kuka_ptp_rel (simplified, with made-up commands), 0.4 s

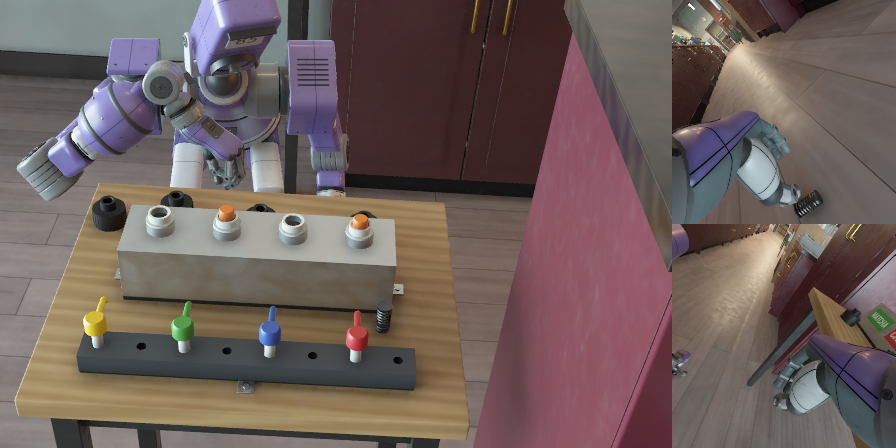R joints 133 29 -45 121 92 -95 25, 473 1 770, 0 1 -100, 41 91 1, 5, tips 15 37 124, 24 57 125, 6 57 125, -10 40 66. L joints 13 13 -5 84 -35 -59 107, 220 353 104, -13 3 -99, -23 -97 0, 44, tips 15 -17 124, 24 -77 126, 7 -76 125, -10 -40 66. Torso joints 15. Base. Camera 1871 30 1789, -77 11 -63, 9 99 5

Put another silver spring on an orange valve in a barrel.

L: PTP_REL {A1 2.33, A2 -0.82, A3 -3.81, A4 -8.74, A5 -3.72, A6 2.64, A7 7.49}
L: GRIP(44.1)
